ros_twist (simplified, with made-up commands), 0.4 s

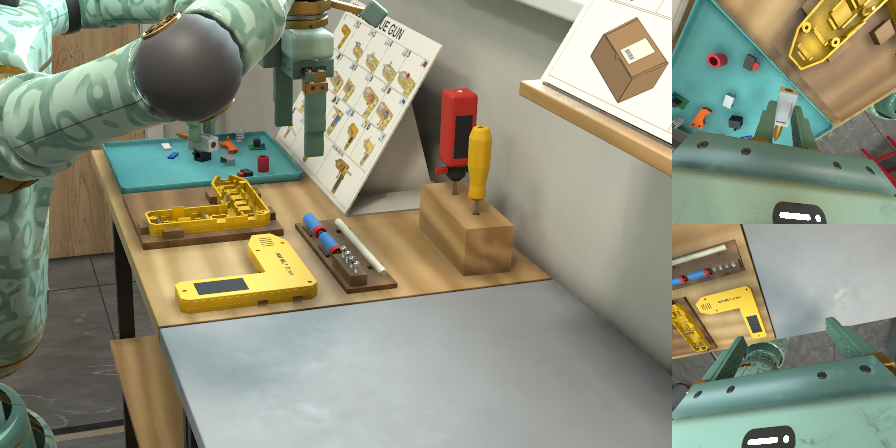R 440 -262 261, 0 1 -100, 0 -100 -1, 110. L 446 311 93, 0 1 -100, -85 -53 0, 22. Base. Camera 95 -1418 616, 30 88 -36, 95 -32 2

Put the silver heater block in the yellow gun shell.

right_twist: {linear: {x: 0.000, y: 0.000, z: 0.000}, angular: {x: 0.00, y: 0.00, z: 0.00}}
right_gripper: {position: 0.110}
left_twist: {linear: {x: 0.046, y: -0.175, z: -0.019}, angular: {x: 0.01, y: 0.00, z: -1.04}}
left_gripper: {position: 0.019}
cmd_vel: {linear: {x: 0.000, y: 0.000}, angular: {z: 0.000}}
